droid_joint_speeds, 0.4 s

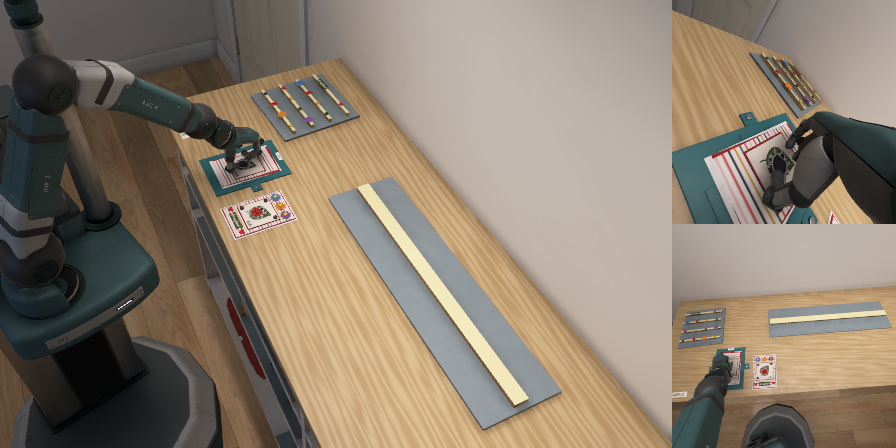R joints -96 18 118 6 0, -12 527 10, 0 2 -100, -11 99 2, 24, tips 17 20 107, 17 74 108, 6 43 74. Torso joints 470. Base. Camera 1026 -86 1063, -52 45 -73, 65 76 0

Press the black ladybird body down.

[0.00, -0.02, 0.00, 0.06, -0.03, 0.83, 0.000, 0.013, 0.000, 0.000, -0.018, 0.001, 0.000, 0.000, 0.002, 0.000, 0.000, 0.000, 0.000]
